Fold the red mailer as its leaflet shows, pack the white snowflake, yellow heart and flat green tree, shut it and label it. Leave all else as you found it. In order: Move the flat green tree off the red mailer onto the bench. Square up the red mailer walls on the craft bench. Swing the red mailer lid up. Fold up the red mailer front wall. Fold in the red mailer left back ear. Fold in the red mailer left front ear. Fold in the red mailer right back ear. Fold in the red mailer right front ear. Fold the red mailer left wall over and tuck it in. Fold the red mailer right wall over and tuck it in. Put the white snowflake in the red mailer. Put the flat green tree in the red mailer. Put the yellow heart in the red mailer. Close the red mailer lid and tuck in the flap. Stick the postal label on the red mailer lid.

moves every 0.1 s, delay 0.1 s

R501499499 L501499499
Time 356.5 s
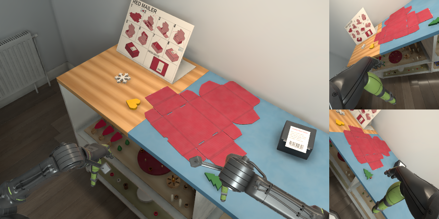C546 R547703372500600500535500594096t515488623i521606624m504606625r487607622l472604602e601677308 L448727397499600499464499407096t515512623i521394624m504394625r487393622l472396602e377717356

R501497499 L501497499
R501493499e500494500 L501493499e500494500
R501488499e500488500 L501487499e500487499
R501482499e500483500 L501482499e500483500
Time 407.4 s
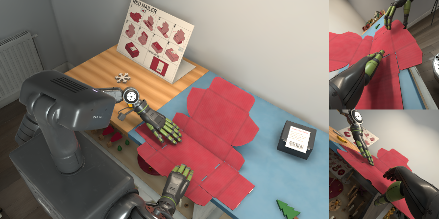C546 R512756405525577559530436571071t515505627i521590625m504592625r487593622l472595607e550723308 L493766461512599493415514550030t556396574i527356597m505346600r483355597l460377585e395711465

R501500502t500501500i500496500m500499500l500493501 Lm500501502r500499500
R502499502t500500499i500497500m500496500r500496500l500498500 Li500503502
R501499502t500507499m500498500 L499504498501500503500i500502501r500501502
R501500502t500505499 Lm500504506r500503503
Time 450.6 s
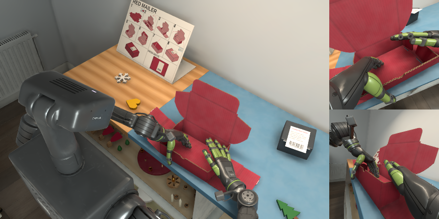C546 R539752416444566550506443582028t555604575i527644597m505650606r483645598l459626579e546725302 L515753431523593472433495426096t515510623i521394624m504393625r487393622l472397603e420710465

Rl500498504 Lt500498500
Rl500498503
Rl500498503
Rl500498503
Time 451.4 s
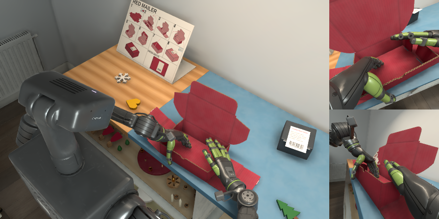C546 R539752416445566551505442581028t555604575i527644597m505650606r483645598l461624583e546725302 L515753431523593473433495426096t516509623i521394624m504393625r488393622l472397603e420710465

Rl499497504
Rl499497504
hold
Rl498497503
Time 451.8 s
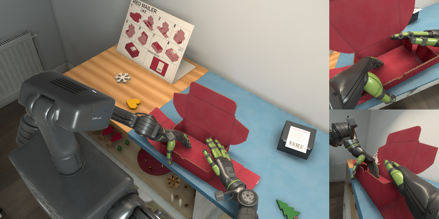C546 R539751416445566551505442581028t555604575i527644597m505650606r483645598l461623585e546725302 L515753431523593472433494426096t516509623i521394624m504393625r487393621l472397603e420710465

Lr498503502
hold
hold
Rl497499501
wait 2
Rl497499501
Rl498498502
hold
Rl498496503
Rl498497502
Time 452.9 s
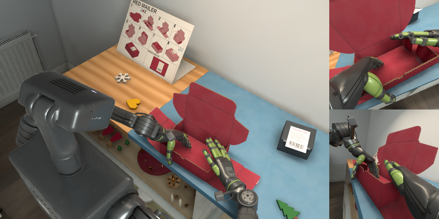C546 R539751416445566551505442581028t555604575i527644597m505650606r483645598l460623585e546725302 L515753431523593472433494426096t516509623i521394624m504393625r488393622l472397603e420710465

Rl498498501
hold
Rl498499501
Rl498500501
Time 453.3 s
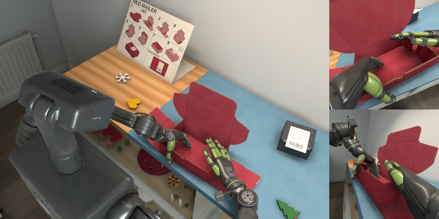C546 R539752416445566551505442581028t555604575i527644597m505650606r483645598l460622585e546725302 L515753431523593472433495426096t516509623i521394624m504393625r488393622l472397603e420710465

hold
Rl498498502
Rl498498501
Rl498498501
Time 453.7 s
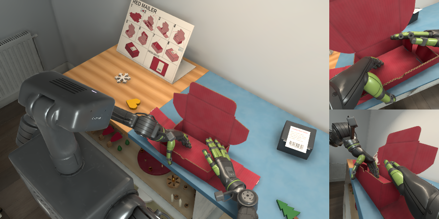C546 R539751416445566551505442581028t555604575i527644597m505650606r483645598l460623585e546725302 L515753431523593472433494426096t516509623i521394624m504393625r488393622l472397603e420710465

Rl499498502
hold
Rl499498502
Rl499497503
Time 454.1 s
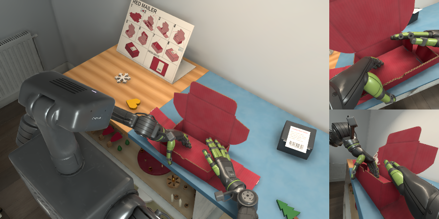C546 R539752416445566551505442581028t555604575i527644597m505650606r483645598l460623585e546725302 L515753431523593472433495426096t516509623i521394624m504393625r488393622l472397603e420710465

R500505500501500496500
R501510499504500489500m500499500l499497503
R503513501505500485500m500503496l499497504
R505513503505500484500m500504495 Lt499499500
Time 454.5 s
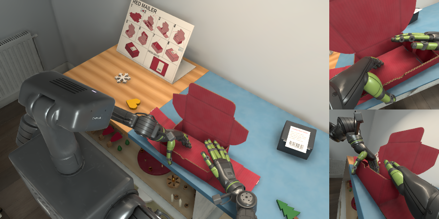C546 R540754416453570554498438579027t555604575i527644597m505648608r483645598l460622586e545726301 L515753431523593472433495426096t516509623i521394624m504393625r488393622l472397603e420710465

R505509503504500489500l499498503
R502507502501500495500l499499501
Rl500499501
Rl500501498
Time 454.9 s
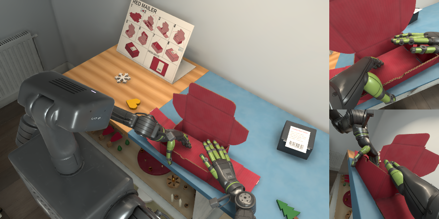C546 R542756416463574557489436576028t555604575i527644597m505650606r483645598l459621588e544727301 L515753431523593472433494426096t515508623i521394624m504393625r488393622l472397603e420710465

Rt500500499m500499500l501500500
Rm500503496l501501499
hold
Rt501500500l500501499
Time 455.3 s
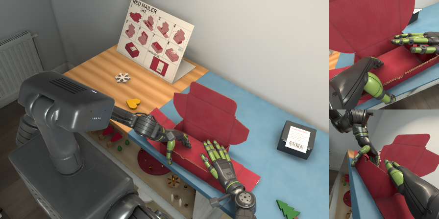C546 R542756417463574556490436576027t555604573i527644597m505649608r483645598l460622586e544727301 L515753431523593472433494426096t515508623i521394624m504393625r488393622l472397603e420710465

Rt502499501 Lt500499500
hold
Rt499500501
Rt499500501
hold
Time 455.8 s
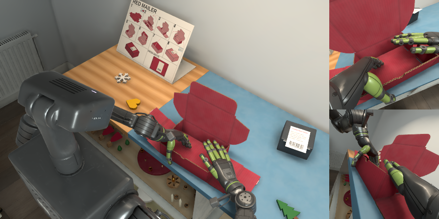C546 R542756417463574556490437577028t557604574i527644597m505650606r483645598l460623585e544727301 L515753431523593472433494426096t515508622i521394624m504393625r488393622l472397603e420710465

hold
Rt498500501
hold
Rl501499500 Lr497503501
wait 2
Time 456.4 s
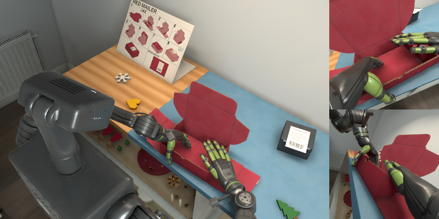C546 R542756416463574556490436577028t555604575i527644597m505650606r483645598l460623585e544727301 L515753431523593472433494426096t515508622i521394624m504393625r488393622l472397603e420710465

Rl500499501
Rl500500501
Rl500499502
hold
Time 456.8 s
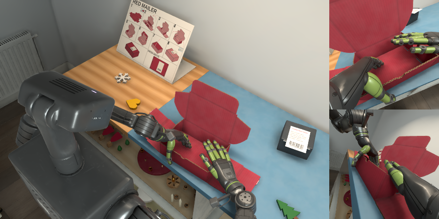C546 R542756417463574556490437577028t555604575i527644597m505650606r483645598l460623585e544727301 L515753431523593472433494426096t515508622i521394624m504393625r488393621l472397603e420710465

Rl500499501 Lt501500500
hold
Lr497503502
hold
Rl500499501
Rt501500500 Lt499500500r497503501
Rl500500501
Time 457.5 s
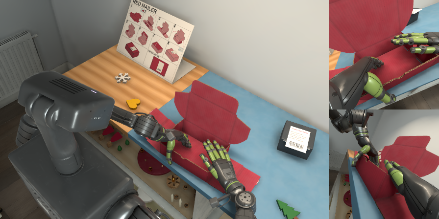C546 R542756416463574556490436577028t555604575i527644597m505650606r483645598l461622585e544727301 L515753431523593472433495426096t516508622i521394624m504393625r488393622l472397603e420710465

hold
Rm500499500l499500501
Rt500499500m500503496
Rt500499500m500504495l499497503
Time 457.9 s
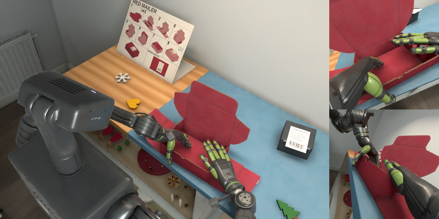C546 R542756416464574557489436576028t557604574i527644597m505648608r483645598l460624584e544727301 L515753431523593472433495426096t516508622i521394624m504393625r488393622l472397603e420710465

Rt499500500l500496504 Lr497503500
Rt502500500l499499501
Rt503499500
Rt501500500
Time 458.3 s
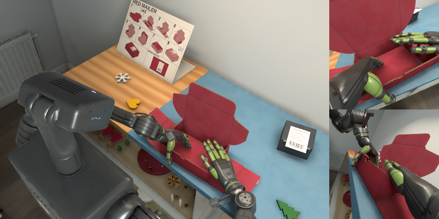C546 R542756416464574557489436576028t556604574i527644597m505650606r483645598l462622587e544727301 L515753431523593472433494426096t516508622i521394624m504393625r487393621l472397603e420710465

Rt498500500m500499500l497500499 L498501501t499499501r497505502
Rm500503496l497500499 L495483502497504503500
Rt498500501 L491464504497509505500m500501500
Rt501499501l497500499 L489455507498513506500t500502500r501499500
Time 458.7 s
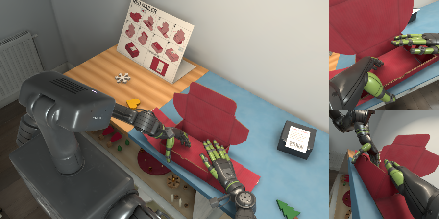C546 R542756417464574557489436576027t555604574i527644597m505649608r483645598l461623586e544727301 L513748432519593470430491430096t515508623i521394624m504393625r485397622l472397603e420709466

Rt502499501l497500498 L486457509499515506500t500504500r502497499
R499507500t501499501l497500498 L478463511501516505500
Rl497500498 L470469512503516504500e473472510
Rt499500500l497500498 L464474513505516503500r501499500
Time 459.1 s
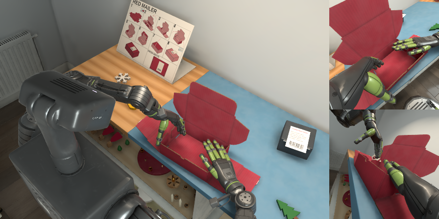C546 R542756417464574557489436576029t556603574i527644597m505650606r483645598l460623586e544727301 L505731436504595468417485447096t515512623i521394624m504394625r487394622l472397603e415696472

Rl498500497 L461479515506517502500
Rl498501496 L461487519506517500500
Rt499500500l498499498 L462493524505517499500
Rl499501496 L462501527504517498500
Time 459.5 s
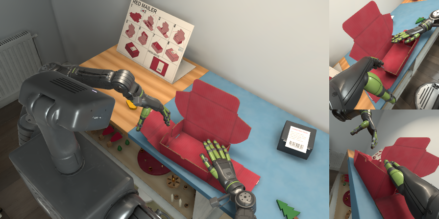C546 R542756417463574557490436576029t555604574i527644597m505650606r483645598l458623583e544727301 L487723444496597476406488468096t515512623i521394624m504394625r487393622l472397603e398687473

Rl500501498 L464505529504517497500
Rt501500500l501501499 L464507531504517496500
Rt497501500l502500502 L465507531504517496500
Rt501500500l502499503 L466507531505517497500
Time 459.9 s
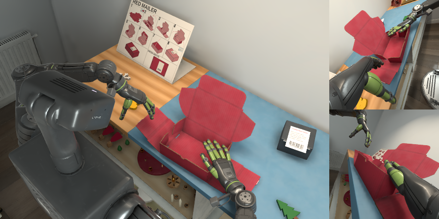C546 R542756417463574556490437577028t555604574i527644597m505650606r483645598l458624580e545727301 L471726458496598483400494493096t515512623i521394624m504394625r488393622l472397603e377684468

Rt500500501l502499504 L467507531505517497500
Rt501500500 L471510529504517496500
Rt499500500m500499500 L477513526504517496500
Rt498501500m500503496l499497504 L486518519504517496500
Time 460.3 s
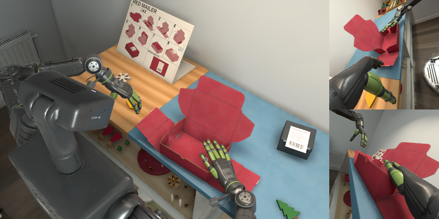C546 R542756417463574556489436576028t555604574i527644597m505650606r483645598l461625582e544727301 L458730471498599490402500518096t515512623i521394624m504394625r488393622l472397603e365682462

Rm500504495 L495523513503517497500
Rl499497504 L501527510503518497500
Rt498500500 L504529509503518496500e514511507
Rt497500500l498496504 L505530508503517496500
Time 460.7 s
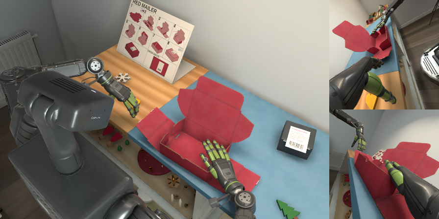C546 R542756417464574557489436576027t554605574i527644597m505650606r483645598l461624584e544727301 L455740477502600494410505543096t515512623i521394624m504394625r488393622l472397603e367685462

Rl498495505 L506526507503515496500
Rt498501501m500499500 L504515503502509498500
Rt500500501m500503496l498498502
Rt498501501l497499501 L500499500500500500500
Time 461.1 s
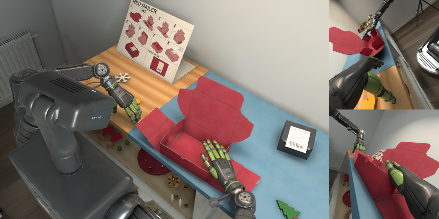C546 R542756417464574557489436576026t552605574i527644597m505649608r483645598l461622586e544727301 L457750480505600496419507559096t515512623i521394624m504394625r488393622l472397603e373690465

Rt500499500
hold
Rt501499500
Rt499500500l498498501
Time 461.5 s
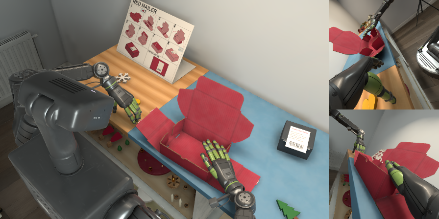C546 R542756417464574557489436576027t551605574i527644597m505650606r483645598l460623585e544727301 L457749480506600496419507559096t515512623i521394624m504394625r488393622l472397603e373690465

Rt499500501 L502500499
Rl499498501 L503499499
Rt499501501
Rt498501500l500499501
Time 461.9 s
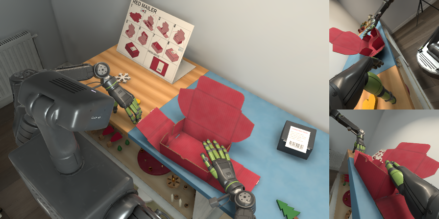C546 R542756417464574557489436576027t551605574i527644597m505650606r483645598l459622585e544727301 L457749480506600495419507558096t515512623i521394624m504394625r488393622l472397603e373690465

Rl499500500
Rt500499500
Rt501499500l500500501
Rt500500501l500500501 L501488498501495501500
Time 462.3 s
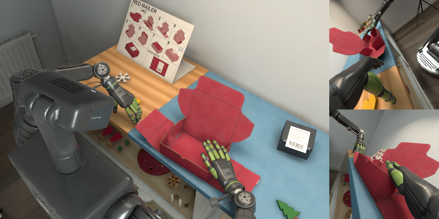C546 R542756417464574557489436576027t550605574i527644597m505650606r483645598l459623584e544727301 L457749480506600496419507558096t515512623i521394624m504394625r488393622l472397603e373690465

Rt499501500 L501470495502488503500
Rl500497504 L503460492502484504500
Rt500499500 L507461490501483504500
L516470489501483503500
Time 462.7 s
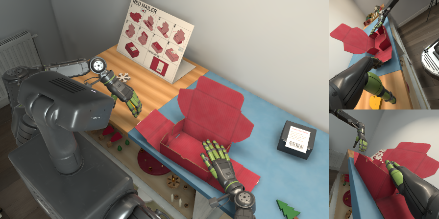C546 R542756417464574557489436576026t551606574i527644597m505650606r483645598l460624584e544727301 L458737478502600499410502543096t515512623i521394624m504394625r488393622l472397603e369686464

L525480488501482503500
Rm500499500 L534489486500482503500
Rt501500500m500503496 L540494484499482503500
Rt502499500m500504495l498498502 L544497483499482503500e538505515
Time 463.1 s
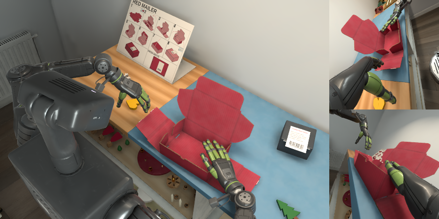C546 R542756417464574557489436576027t552605574i527644597m505648608r483645598l461623585e544727301 L470729472497600500402497517096t515512623i521394624m504394625r488393622l472397603e373684466

Rt501500500 L545498483500482503500e544502515
L545498483500482503500e547505512
Rt501500501 L545499482500482503500e553506509
Rt500500501 L544504484500483502500e550504506
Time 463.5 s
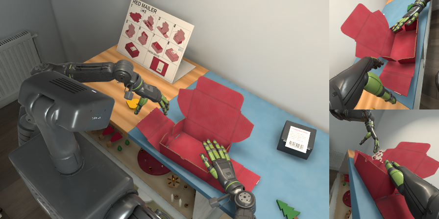C546 R542756417464574557489436576028t554604574i527644597m505650606r483645598l460623585e544727301 L489728464492600499401492490096t515512623i521394624m504394625r488393622l472397603e392687472

Rt498500500m500499500l498498501 L542512484500484502500e549507502
Rt497501500m500503496 L529511487500488501500
Rt497501500 L512505494
Rt497501500l499498502
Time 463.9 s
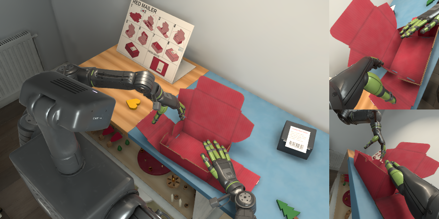C546 R542756417464574557489436576027t553605574i527644597m505649608r483645598l460622585e544727301 L505732458490599497405489470096t515512623i521394624m504394625r488393622l472397603e412689473

hold
L499499500
Rl500498503
hold
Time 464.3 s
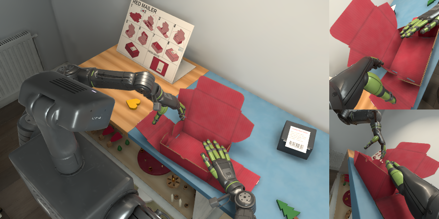C546 R542756417464574557489436576026t550606574i527644597m505650606r483645598l460622586e544727301 L504732459490599497405490470096t515512623i521394624m504394625r488393622l472397603e413689473

Rl499498502 L500501500
Rl499499501 L499508501
L498514502
L496512499
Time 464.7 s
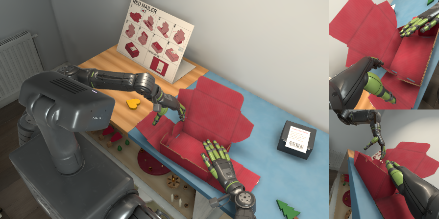C546 R542756417464574557489436576026t550606574i527644597m505650606r483645598l460622586e544727301 L504735459490599497405490470096t515512623i521394624m504394625r488393622l472397603e412690473

Rl499500501 L495508494
L493507491
L492508491
Lm501503502
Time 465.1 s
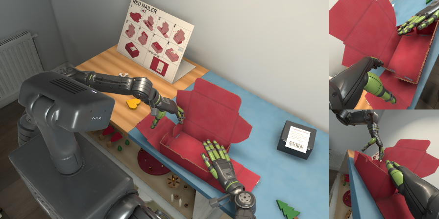C546 R542756417464574557489436576026t550606574i527644597m505650606r483645598l460623585e544727301 L502737457492600498405492470096t515512623i521394624m503392624r488393622l472397603e410692473

Rl499500500 L497506498m501503502
Rm500499500
Rm500503496 Lm500501502
Rm500504495
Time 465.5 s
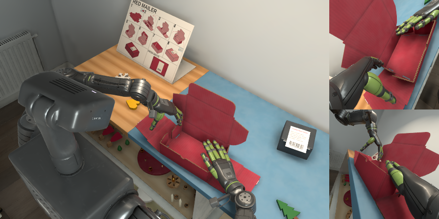C546 R542756417463574556490436577025t550606574i527644597m505648608r483645598l459623586e544727301 L502737456492600498405492471096t515511623i521394624m505395625r488393622l472397603e409693473

R500506500501501500500t499500501l500500499
R502506500501508500500l500502498 Lm499500501
R503507499500513501500l501500499e496498486 Ll500498499
R501508497496510503500l500502497e502493490 L499505500m499499500
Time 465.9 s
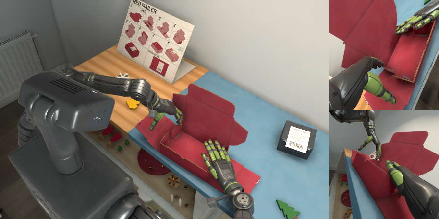C546 R543756416468574559496436577027t550606574i527644597m505650606r483645598l460622586e544727300 L502737456493600498405492471096t515511623i521394624m505396626r488393622l472397603e409693473

R499509497494504505500m500499500e505493497 Lm499499500l500497498
R498509499496501504500m500503496l500501498 Lm499499500
hold
R499507500t501500500l499502497 Lm499498501l499498499
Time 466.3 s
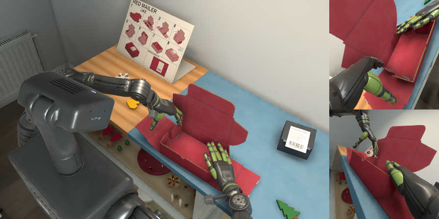C546 R543757415467576556504442581026t550606574i527644597m505649608r483645598l461621587e547722297 L502737455492600498405492471096t515511623i521394624m504395625r488393622l472396603e409693473

Ll499499500
Lm499498500
Rt501499500 Lm499498500
Rt501499500
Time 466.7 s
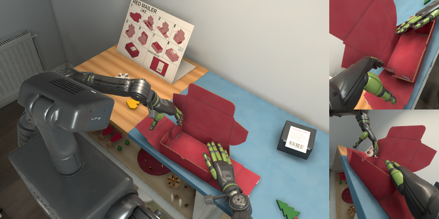C546 R543757415467576556504442581027t552605574i527644597m505650606r483645598l460621587e547722297 L502737455492600498405492471096t515511623i521394624m504395625r488393622l472396602e409693473

R500505503505499497500 Lm499498500
R501502506511499492500t499500500
R503502505512504492500 Lm499497500
R504503502508511494500
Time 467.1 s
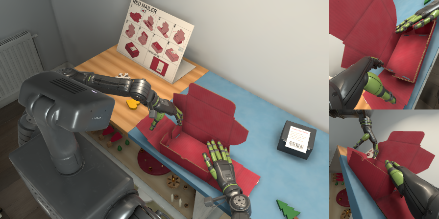C546 R544756417473573562500435576027t552605574i527644597m505650606r483645598l460621587e544725297 L502737455492600498405492471096t515511623i521394624m504395625r488393622l472396602e409693473

R505504499504516496500t498501500
R505505497502518498500
R503505498501513499500t498501500 Lm499498501
R501505500501506500500
